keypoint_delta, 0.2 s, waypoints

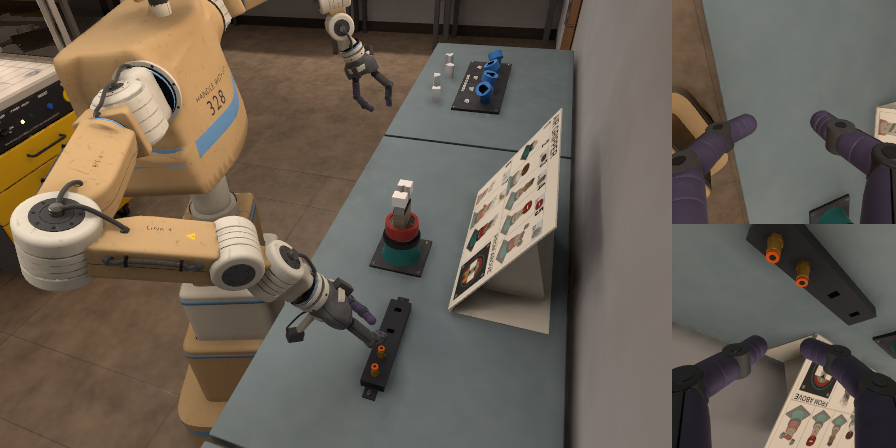R 16 655 504, 59 79 17, -36 8 93, 24, tips 0 -21 146, 0 20 146. L 75 600 1220, 40 91 -4, 84 -39 -38, 40, tips 0 28 146, 0 -28 147. Base. Camera 780, -5 64 77, 100 7 0

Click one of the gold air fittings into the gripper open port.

R482554469524476518527470519t500500500i500500500 L500500500504499499497502502i500500500 B500500500
